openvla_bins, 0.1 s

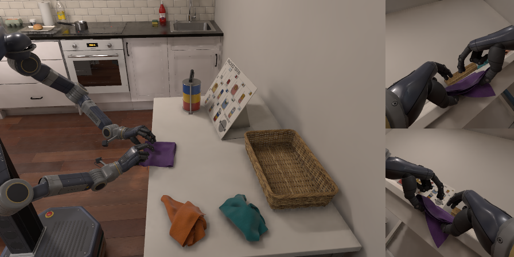R -197 119 1169, 71 11 70, 40 -88 -27, 51, tips 15 14 124, 24 80 126, 6 80 125, -10 40 66, -21 39 60. L -198 76 1224, 80 60 -5, -43 62 65, 51, tips 15 -14 124, 24 -79 125, 6 -80 125, -10 -41 66, -22 -39 59. Base. Camera 1604, 0 -83 -55

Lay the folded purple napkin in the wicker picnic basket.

128 128 128 128 128 128 135 128 128 128 128 128 128 128 128 128 128 128 128 128 128 128 127 128 127 128 128 128 136 128 128 128 128 128 128 128 128 128 128 128 128 128 128 128 128 128 128
